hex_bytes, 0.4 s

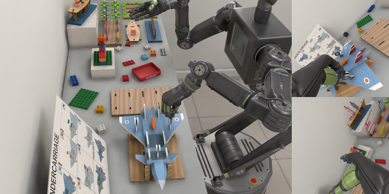R -16 737 1481, -60 -2 -80, -74 40 54, 96, tips 15 -12 123, 21 106 124, 4 106 125, -13 107 122, -28 104 102. L 111 916 975, 0 99 -13, 100 1 9, 0, tips 15 -41 125, 24 -54 126, 6 -51 126, -10 -40 66, -22 -39 60. Base. Camera 1081, 1 65 76, 100 -2 0

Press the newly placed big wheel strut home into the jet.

8047F67EB80080080000080080080080080080080080080080080080080080080081481785C800800800FFF8037A07D37F381F7E98018407E48008007D880D8007D7800800800
